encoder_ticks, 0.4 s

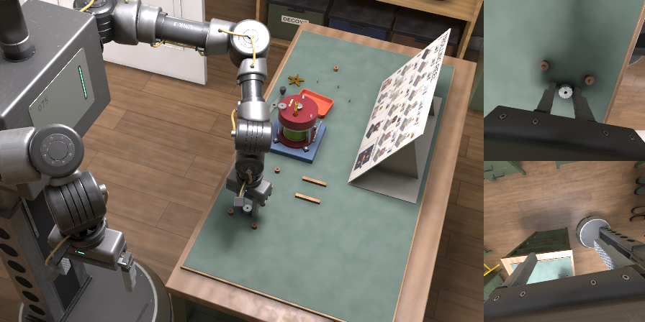R joints 158 37 -141 107 -77 46 -135, 441 -371 458, 0 0 -100, -99 -10 0, 110. L joints 85 19 -113 91 -66 -5 63, 518 162 26, 0 0 -100, -99 15 0, 33. Torso joints 847. Base. Camera 868 -813 1418, -23 61 -76, 93 37 2
3847,2474,445,3267,1169,2575,513,110,3020,2264,762,3079,1302,1995,2764,33,847,0,0,2048

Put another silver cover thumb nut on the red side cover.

3847,2473,445,3266,1169,2575,512,110,3018,2263,761,3077,1303,1994,2763,13,847,0,0,2048
